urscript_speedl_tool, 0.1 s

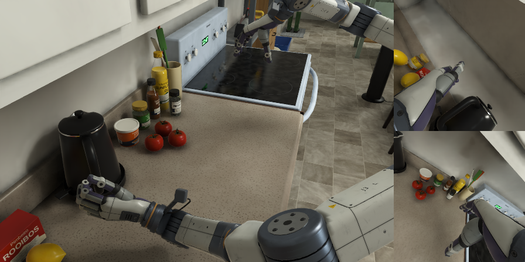R 180 338 969, 0 100 0, -82 0 58, 96, tips 15 -12 123, 21 106 124, 4 106 125, -13 107 122, -28 104 102. L -223 474 545, -58 -28 77, 75 21 63, 0, tips 64 -96 80, 23 -80 105, 5 -83 110, -13 -78 106, -32 -68 91. Base. Camera 1560, 0 54 84, 100 0 0

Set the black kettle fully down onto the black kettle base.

halt
